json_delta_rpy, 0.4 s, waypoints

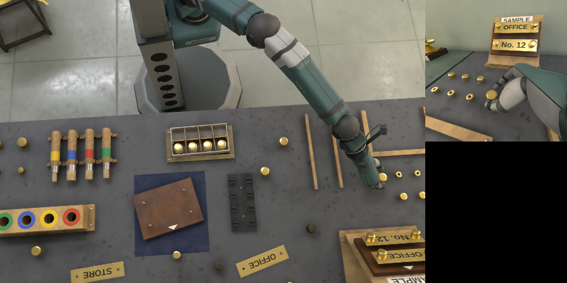R 503 -727 36, 66 -15 -73, -23 -97 0, 19, tips 15 23 124, 15 70 126, 6 44 74. Base. Camera -61 -824 1207, 6 26 -96, 98 -21 1

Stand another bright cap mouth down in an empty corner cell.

{"arm": {"rotation": {"roll": -0.1, "pitch": 0.1, "yaw": -0.2}, "grip": 0.10, "thumb": {"thumb_x": 0.0, "thumb_y": 5.3, "thumb_z": 0.0}, "index": {"index_x": 0.1, "index_y": -8.6, "index_z": 0.1}, "middle": {"middle_x": -0.1, "middle_y": -0.4, "middle_z": -0.6}}, "base": {"forward": -0.1, "left": 0.0, "turn_left": 0.0}}
